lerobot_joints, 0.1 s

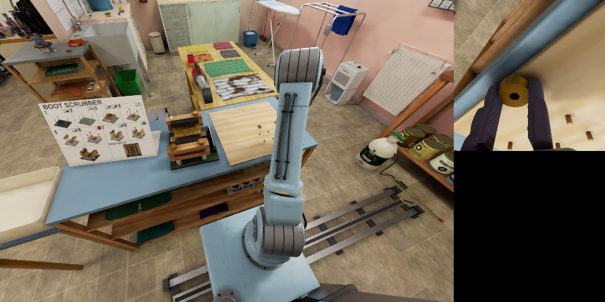R joints 23 40 -19 115 17 34 -39, 428 -280 24, 0 0 -100, 50 86 0, 27. Torso joints 485. Base. Head -19 52. Camera 11 160 666, 59 -20 -78, -32 -95 0
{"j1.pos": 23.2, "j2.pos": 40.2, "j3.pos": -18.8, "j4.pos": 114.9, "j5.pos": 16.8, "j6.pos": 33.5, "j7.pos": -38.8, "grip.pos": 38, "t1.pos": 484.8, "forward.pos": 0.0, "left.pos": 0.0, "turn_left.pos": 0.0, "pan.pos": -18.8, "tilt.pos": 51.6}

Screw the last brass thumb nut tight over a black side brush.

{"j1.pos": 22.1, "j2.pos": 37.9, "j3.pos": -20.1, "j4.pos": 114.7, "j5.pos": 14.5, "j6.pos": 36.4, "j7.pos": -38.6, "grip.pos": 0, "t1.pos": 484.9, "forward.pos": 0.0, "left.pos": 0.1, "turn_left.pos": 0.0, "pan.pos": -18.9, "tilt.pos": 51.6}
